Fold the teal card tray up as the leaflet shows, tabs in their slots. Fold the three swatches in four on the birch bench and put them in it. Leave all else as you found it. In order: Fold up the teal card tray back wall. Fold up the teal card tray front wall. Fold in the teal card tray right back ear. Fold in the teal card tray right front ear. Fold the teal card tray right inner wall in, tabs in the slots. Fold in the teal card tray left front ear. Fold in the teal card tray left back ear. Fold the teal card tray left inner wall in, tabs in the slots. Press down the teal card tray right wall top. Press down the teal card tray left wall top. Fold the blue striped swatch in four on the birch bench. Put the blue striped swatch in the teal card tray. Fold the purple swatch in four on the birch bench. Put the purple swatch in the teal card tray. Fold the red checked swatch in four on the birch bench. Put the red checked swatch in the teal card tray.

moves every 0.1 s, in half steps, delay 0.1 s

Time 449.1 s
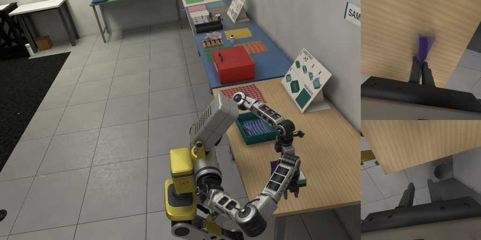C537 R580769442509600501600491503033e527724390 L589771496504600501509500400007e549715557

hold
hold
hold
hold
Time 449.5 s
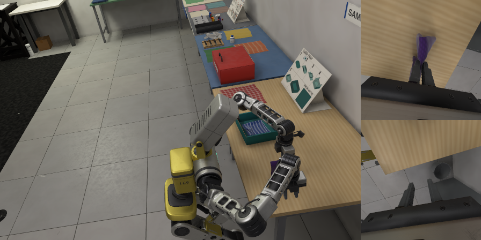C537 R580769442509600501600491503033e527724390 L589771496504600501509500400007e549715557

L501504506494500501500
L499512514487500500500
L498520529481500498500e497500562
L497526539478500498500
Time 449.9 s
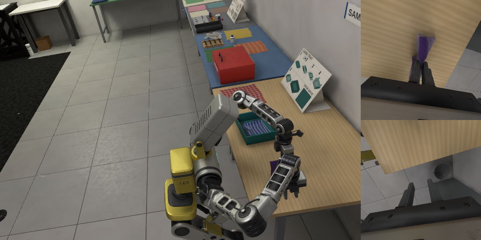C537 R580769442509600501600491503033e527724390 L589774500505600492509492401007e549715565

L495528547478500498500
L495532555477500500500
L495534557476500498500
L495538557477500497500
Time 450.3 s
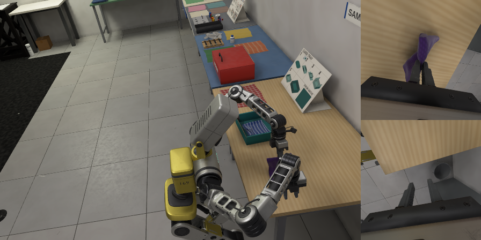C537 R580769442509600501600491503033e527724390 L588781511506597475509474404007e547720586

L495540557478500498500
L495542557480500499500
L495544555480500499500
L496544550481500498500
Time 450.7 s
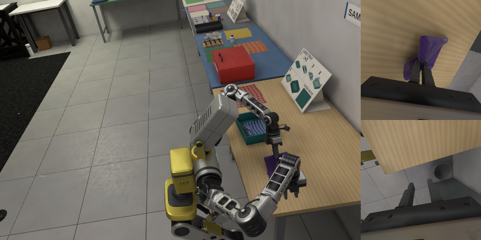C537 R580769442509600501600491503033e527724390 L587790523507591460508459409007e541730604

L497544546486500499500
L497540539490500500500
L498532529493500499500
L498524519
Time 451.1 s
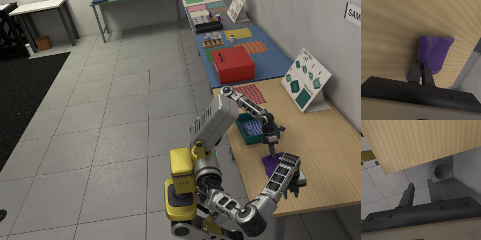C537 R580769442509600501600491503033e527724390 L586799532508587452508451413007e536738613

L500514510497500500500
hold
L500500500
hold
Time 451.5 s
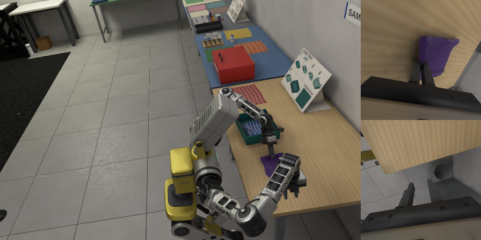C537 R580769442509600501600491503033e527724390 L586800533508586450508450414007e535740614

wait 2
L501488496507500501500e504478488
L502474491513500500500
L501458486519500502500
L501446486523500503500
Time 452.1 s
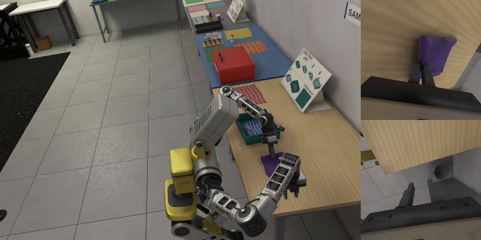C537 R580769442509600501600491503033e527724390 L586797532508590456508456411007e537733610

L500440487524500502500
L500440490524500502500
L501438493522500502500
L501436493522500502500
